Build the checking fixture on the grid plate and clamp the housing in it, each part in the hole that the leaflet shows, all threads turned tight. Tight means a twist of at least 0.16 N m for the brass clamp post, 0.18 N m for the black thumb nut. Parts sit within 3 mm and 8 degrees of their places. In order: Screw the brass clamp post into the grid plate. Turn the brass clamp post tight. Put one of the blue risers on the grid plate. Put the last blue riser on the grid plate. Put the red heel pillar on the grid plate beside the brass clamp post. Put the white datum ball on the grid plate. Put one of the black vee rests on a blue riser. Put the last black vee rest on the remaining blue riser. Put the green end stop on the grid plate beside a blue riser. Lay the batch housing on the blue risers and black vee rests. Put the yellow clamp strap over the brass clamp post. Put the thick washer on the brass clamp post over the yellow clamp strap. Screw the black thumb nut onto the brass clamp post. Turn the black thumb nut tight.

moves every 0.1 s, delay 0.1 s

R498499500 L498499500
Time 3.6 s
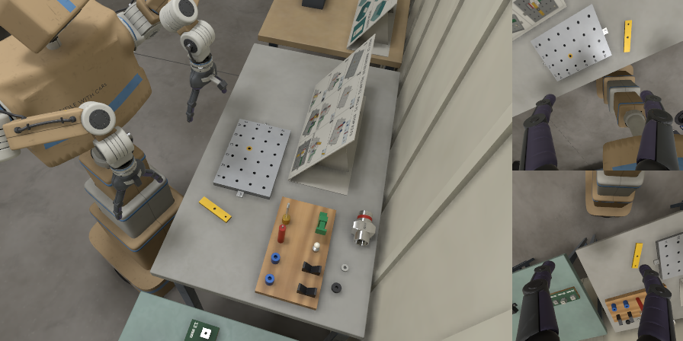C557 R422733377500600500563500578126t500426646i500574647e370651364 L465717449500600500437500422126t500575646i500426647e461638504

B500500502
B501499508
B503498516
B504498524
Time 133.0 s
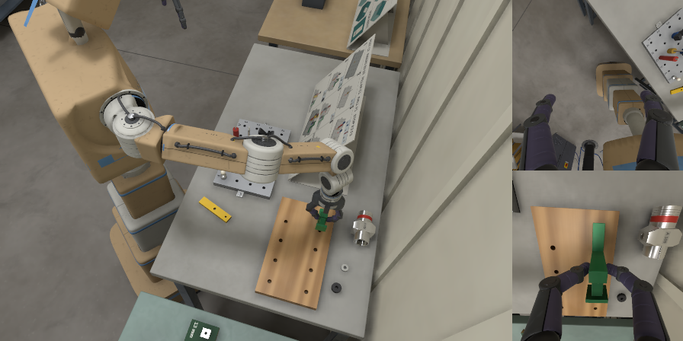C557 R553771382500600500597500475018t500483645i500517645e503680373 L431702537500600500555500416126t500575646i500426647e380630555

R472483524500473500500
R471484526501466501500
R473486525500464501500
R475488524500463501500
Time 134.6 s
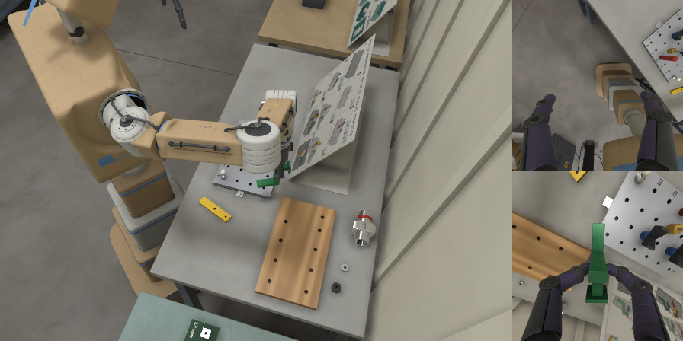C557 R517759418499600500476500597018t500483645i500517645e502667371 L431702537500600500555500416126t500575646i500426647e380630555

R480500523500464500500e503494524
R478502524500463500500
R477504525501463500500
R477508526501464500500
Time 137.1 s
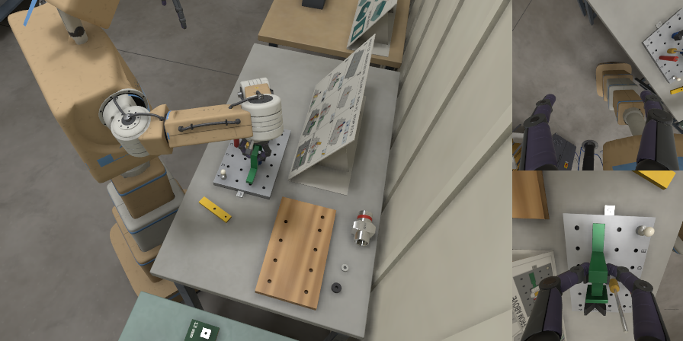C557 R500772438499600499404499528018t500483645i500517646e504670395 L431703537500600500555500416126t500575646i500426647e380630555

hold
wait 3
R499501500
R499505500500499500500
R498506499
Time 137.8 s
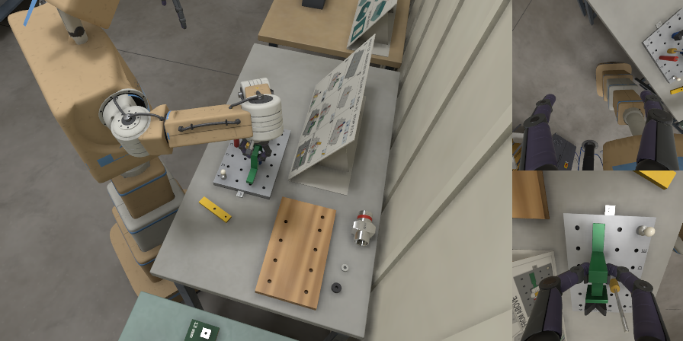C557 R501772438499600499404499528018t500483645i500517646e504671395 L431702537500600500555500416126t500575646i500426647e380630555

R498505499
R499505500
R499505500e500501505
R499505500
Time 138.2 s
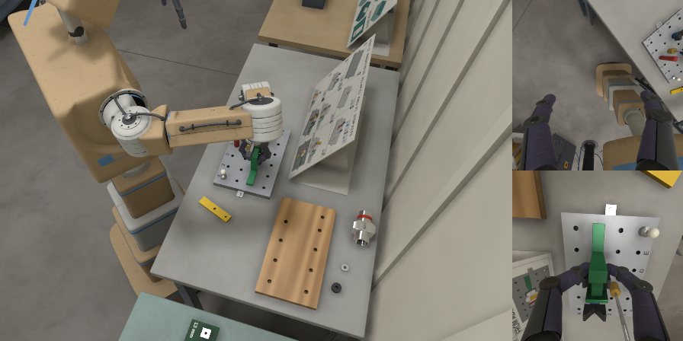C557 R500775438499600499404499527018t500483645i500517646e504673395 L431703537500600500555500416126t500575646i500426647e380630555

R499504500
R499502499
hold
hold
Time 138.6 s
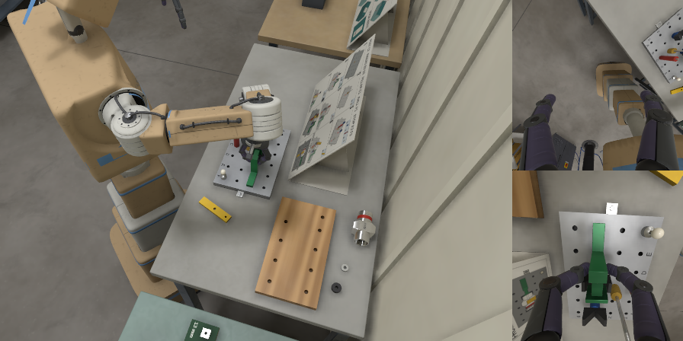C557 R500778438499600499404499527018t500483645i500517645e504674396 L431703537500600500555500416126t500575646i500426647e380630555

Rt500509497i500485495
Rt500501500i500499500
Rt500498500i500502500
R499500499t500496500i500504500
Rt500493500i500506500
Rt500493500i500507500
Rt500496500i500504500
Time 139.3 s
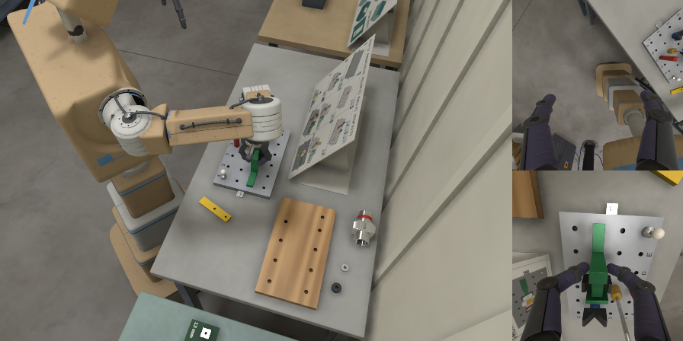C557 R500778438499600499404499527027t500478646i500521646e504674396 L431703537500600500555500416126t500575646i500426647e380630555

hold
hold
hold
R499490500
R499481500t500493500i500507500
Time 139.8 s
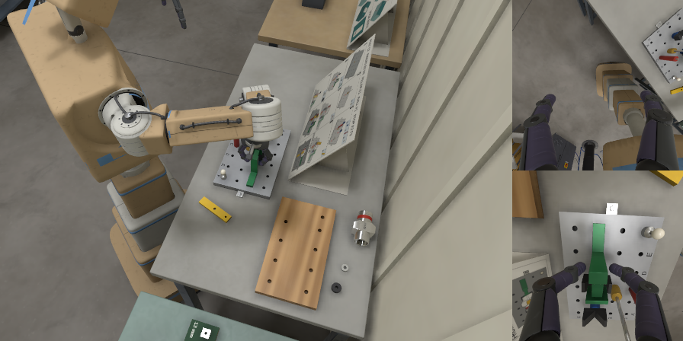C557 R500778438499600499404499527035t500474646i500525646e504674396 L431703537500600500555500416126t500575646i500426647e380630555

R499471498500502499500t500481500i500519500
R500462495500504498500t500479500i500521500
R505456486501507497500i500516500
R510458475501510497500
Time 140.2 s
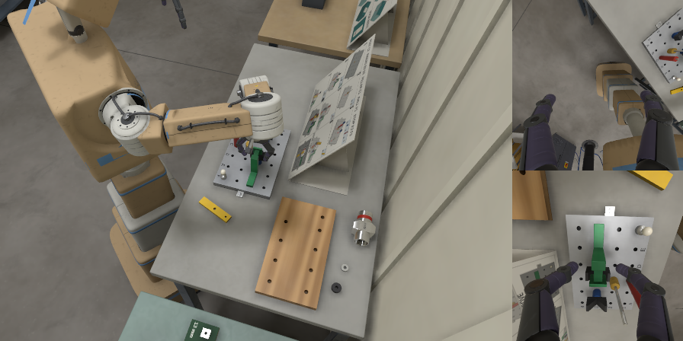C557 R501767437501600500405501530065t500458646i500540646e504667393 L431703537500600500555500416126t500575646i500426647e380630555

R516474463501512496500
R520491454502513496500e493498453
R519502456502511497500e492504458
R516504463501508497500
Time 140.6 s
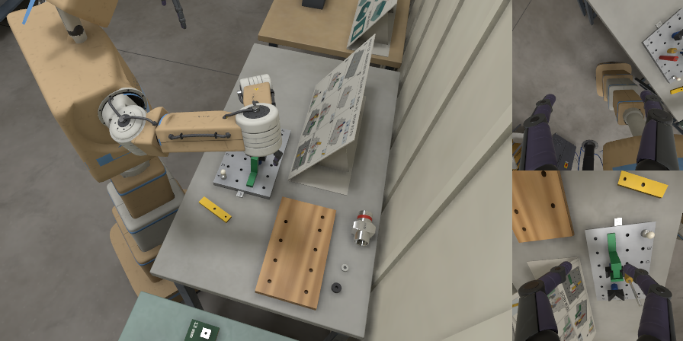C557 R508756423506600502411505545079t500452646i500547646e502661375 L431703537500600500555500416126t500575646i500426647e380630555

R511502474500505498500
R507498484
R503497492499501499500
hold
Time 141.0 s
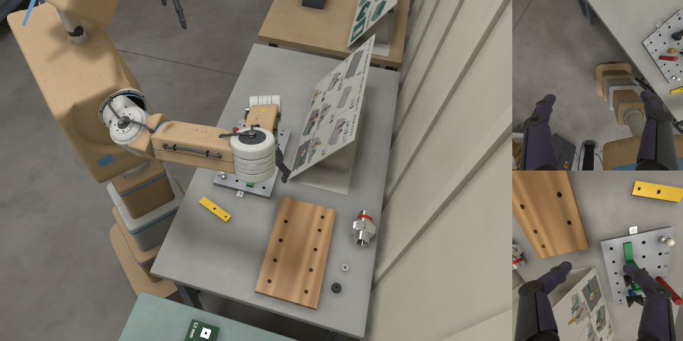C557 R514757412509600503415506553079t500452646i500547646e499663363 L431702537500600500555500416126t500575646i500426647e380630555

hold
hold
hold
B500500502
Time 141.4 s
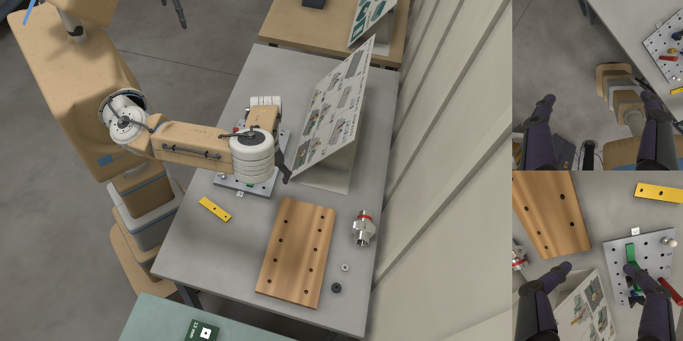C557 R514757411510600502415507553079t500452646i500547646e499663362 L431703537500600500555500416126t500575646i500426647e380630555

B500498510
B499494524
B498490540
B497487555
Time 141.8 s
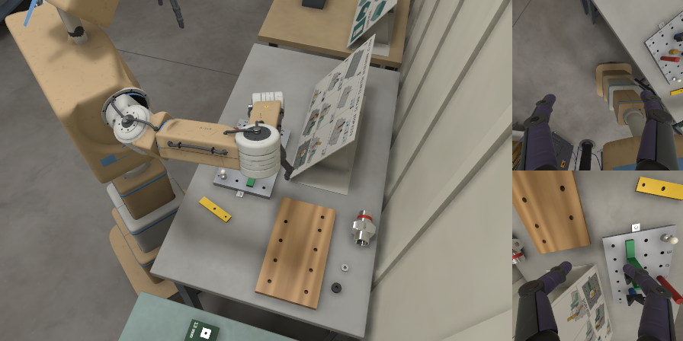C557 R516757416509600503413507549079t500452646i500547646e502663365 L427703538500600500559500419126t500575646i500426647e377630554

B497485564
B497484567
B497485565
B497486560
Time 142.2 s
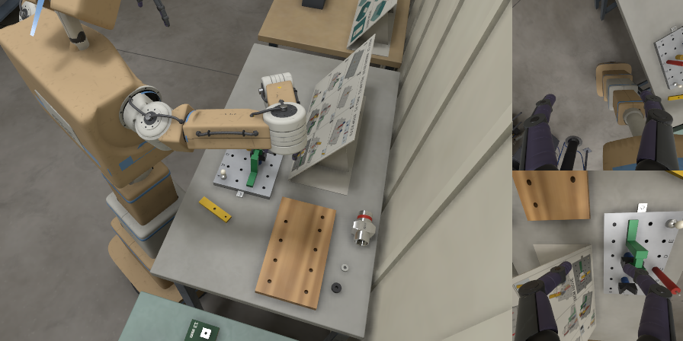C557 R522757434509600504405507532079t500452646i500547646e516663381 L412702537500600500573500432126t500575646i500426647e360630545

B498488549
B498492534
B499496517
hold
